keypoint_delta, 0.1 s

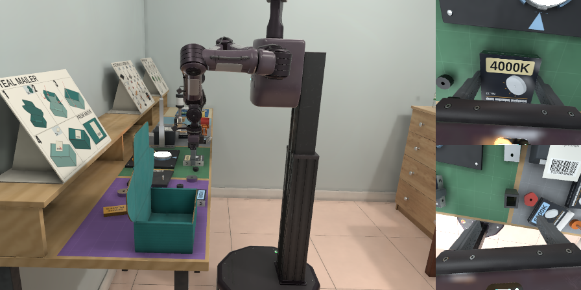R -99 351 1695, 0 100 0, -27 0 96, 98. L -93 487 1453, 0 100 0, -2 0 100, 88. Base. Camera 504, 1 28 96, 100 -3 0

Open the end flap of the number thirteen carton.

R499498496509498496490501499 L500491500501499494500499503 B500500500
